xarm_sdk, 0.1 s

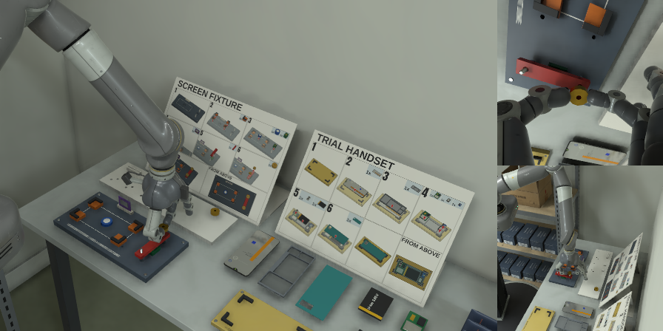R 502 -179 61, 0 0 -100, 100 2 0, 20, tips 0 -24 158, 30 95 176, 0 19 160, -30 95 176. Base. Camera -378 -623 964, 79 21 -58, 31 -95 8
arm.set_servo_cartesian([502.0, -179.4, 60.9, 179.7, 0.1, 91.0])
arm.set_gripper_position(109)
arm.move_thumb(0.0, -24.3, 157.6)
arm.move_index(30.3, 94.7, 176.5)
arm.move_middle(0.0, 18.5, 159.6)
arm.move_ring(-30.3, 94.6, 176.2)
base.move(0.0, 0.0, 0.0)

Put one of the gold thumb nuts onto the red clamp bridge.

arm.set_servo_cartesian([503.5, -179.8, 58.8, 179.7, 0.1, 91.0])
arm.set_gripper_position(26)
arm.move_thumb(0.0, -19.3, 155.6)
arm.move_index(30.3, 94.6, 176.6)
arm.move_middle(0.0, 10.5, 155.6)
